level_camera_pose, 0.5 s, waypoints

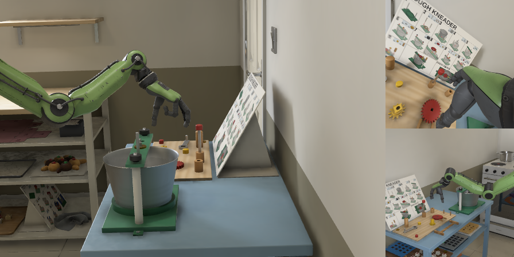R -86 414 1766, 0 100 0, 99 0 -17, 90, tips 15 -6 124, 24 99 126, 6 99 126, -10 40 66. Base. Camera 571, -1 24 97, 100 3 0
R479604691500600500599500483090t500500500i500500500m500500500r500500500 B500500500

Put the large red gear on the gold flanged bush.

R479637690500600500599500490090
